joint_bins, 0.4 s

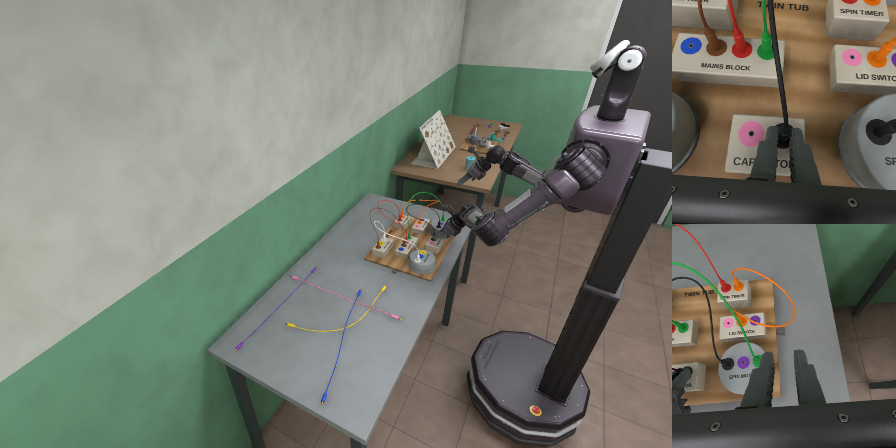R joints -4 -4 -1 116 -4 -73 -4, 542 -190 258, 61 8 -79, 12 -99 -1, 19. L joints 37 19 -83 76 -2 -62 90, 539 34 72, 61 8 -79, 12 -99 -2, 11. Torso joints 910. Base. Camera 13 1396 1095, 53 -64 -56, -79 -62 -4

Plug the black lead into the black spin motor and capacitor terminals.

130 128 128 126 128 128 128 43 129 124 126 117 122 134 133 0 128 128 128 128
